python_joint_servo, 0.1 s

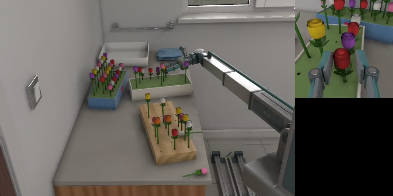R joints 12 89 238 239 79 -92 88, 1004 32 130, 16 97 -20, 99 -16 0, 35. Torso joints 687. Base. Camera -567 1048 983, 76 -42 -49, -50 -87 -3
arm.servo_j([0.202, 1.545, 0.238, 0.239, 1.373, -1.602, 1.536])
arm.gripper.move(0.035)
torso.move(0.687)
base.move(0.000, 0.000, 0.000)

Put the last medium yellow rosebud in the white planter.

arm.servo_j([0.217, 1.580, 0.238, 0.239, 1.352, -1.628, 1.589])
